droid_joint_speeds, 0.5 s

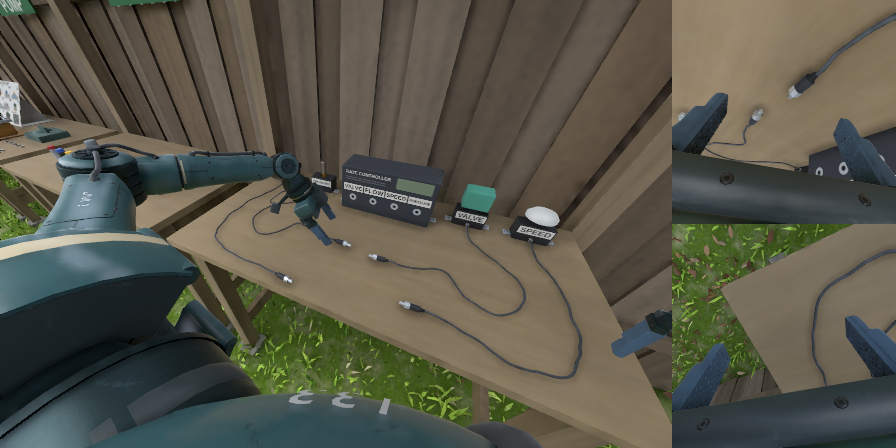R joints 77 55 -71 100 -96 99 -137, 470 -284 982, 0 0 -100, 0 100 0, 110. L joints 89 75 -100 96 111 -56 -48, 485 345 936, 26 -44 -86, 87 50 0, 101. Torso joints 405. Base. Head 35 39. Camera 99 49 1344, 63 45 -63, 58 -82 0

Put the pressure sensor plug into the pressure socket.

[0.00, 0.00, 0.00, 0.00, 0.00, 0.00, 0.00, 0.00, -0.13, -0.26, 0.05, -0.39, 0.21, -0.13, -0.53, 0.64, 0.000, 0.000, 0.000, 0.000, 0.00, 0.00]
